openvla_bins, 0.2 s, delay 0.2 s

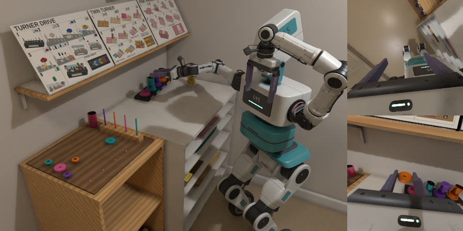R -120 -263 1846, -91 0 41, 37 -45 82, 51. L 363 -93 1267, 0 88 48, -47 -43 77, 128. Base. Camera 876, 0 -88 -48

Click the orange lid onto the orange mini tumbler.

138 109 162 128 137 133 80 128 128 128 128 128 128 255 128 128 128
